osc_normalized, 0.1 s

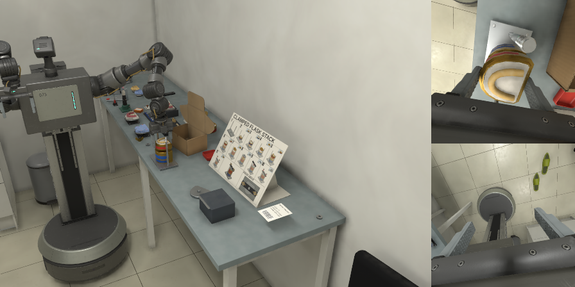R 342 -181 350, 0 0 -100, 0 -100 0, 110. L 474 430 109, 0 0 -100, -1 100 0, 77. Base. Camera 2198 -123 1039, -79 39 -46, 45 89 -1

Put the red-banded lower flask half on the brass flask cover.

[0.000, 0.000, 0.000, 0.000, 0.000, 0.000, -1.00, 0.003, -0.002, -0.017, 0.000, 0.000, 0.000, -0.12, 0.000, 0.000, 0.000]
